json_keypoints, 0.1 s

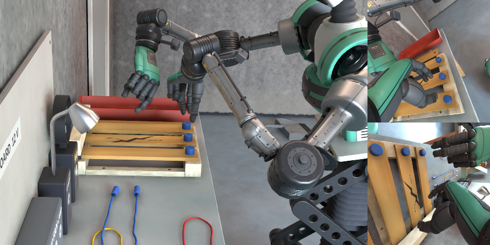R 594 38 939, 53 11 -84, -51 83 -21, 41, tips 15 8 124, 15 85 126, 6 44 74, -10 40 66, -22 39 60. L 446 114 944, 0 -1 -100, -29 96 -1, 35, tips 15 -22 124, 24 -72 125, 6 -71 125, -10 -40 66, -22 -39 60. Base. Camera 473 1411 1464, -1 -92 -39, -100 -1 5
{"right": {"points": [530.8, 24.0, 1040.2, 609.5, 12.4, 945.3, 578.4, 63.2, 932.8], "thumb": [15.1, 8.5, 124.3], "index": [15.2, 84.9, 125.6], "middle": [6.1, 43.8, 74.3], "ring": [-10.3, 40.0, 66.3], "little": [-21.7, 39.2, 59.9]}, "left": {"points": [445.8, 115.0, 1063.8, 437.7, 140.2, 943.6, 453.4, 87.7, 944.0], "thumb": [15.0, -21.7, 124.5], "index": [23.6, -71.9, 125.2], "middle": [6.2, -71.4, 125.3], "ring": [-10.1, -40.3, 66.3], "little": [-21.6, -38.8, 59.8]}, "base": [0.0, 0.0, 0.000]}

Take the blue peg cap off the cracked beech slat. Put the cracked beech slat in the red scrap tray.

{"right": {"points": [544.6, 40.5, 1037.1, 598.0, 19.8, 927.4, 575.4, 75.9, 922.6], "thumb": [15.1, 8.9, 124.1], "index": [15.1, 84.7, 125.6], "middle": [6.1, 43.7, 73.6], "ring": [-10.4, 39.8, 65.6], "little": [-21.1, 38.4, 59.4]}, "left": {"points": [445.8, 97.2, 1052.0, 439.7, 122.5, 931.6, 450.7, 68.6, 932.3], "thumb": [15.1, -21.6, 124.5], "index": [23.7, -71.6, 125.4], "middle": [6.2, -71.5, 125.3], "ring": [-10.2, -40.7, 66.4], "little": [-21.3, -38.8, 60.0]}, "base": [0.1, 0.0, 0.000]}
